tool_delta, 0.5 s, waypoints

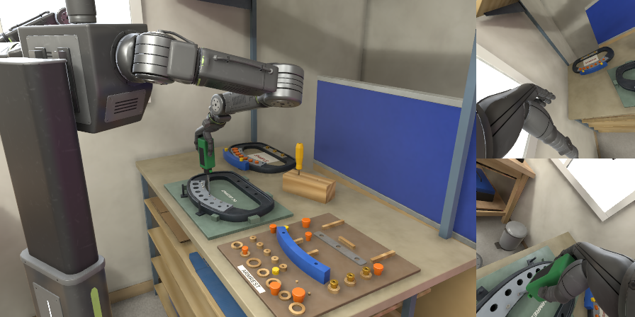R -123 397 1210, 1 100 3, -72 -1 69, 37, tips 17 11 105, 18 61 106, 3 60 106, -11 60 101, -23 53 92. L -523 120 1420, 1 100 0, -54 0 -84, 81, tips 13 10 103, 18 -89 104, 3 -90 105, -11 -90 102, -24 -88 86. Base. Camera 609, -1 33 94, 100 2 0

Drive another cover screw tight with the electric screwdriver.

R500499490500500492485t501519497i500488497m500493498r501500500l500500500 L500501500 B500500500
